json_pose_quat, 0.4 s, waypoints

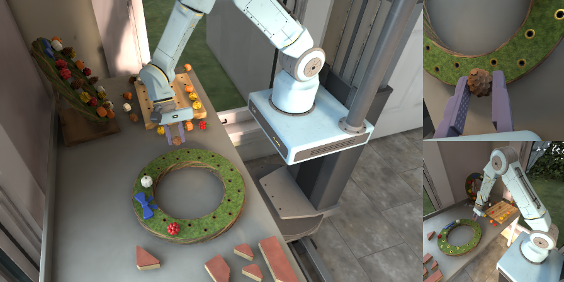R 527 91 86, -1 56 -83, 98 -18 -13, 26. Base. Camera 644 758 724, -25 -68 -69, -94 34 0
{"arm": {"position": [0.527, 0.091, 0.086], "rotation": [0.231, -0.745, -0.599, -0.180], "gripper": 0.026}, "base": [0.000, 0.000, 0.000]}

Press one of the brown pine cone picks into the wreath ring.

{"arm": {"position": [0.493, 0.114, 0.091], "rotation": [0.356, -0.642, -0.591, -0.335], "gripper": 0.000}}
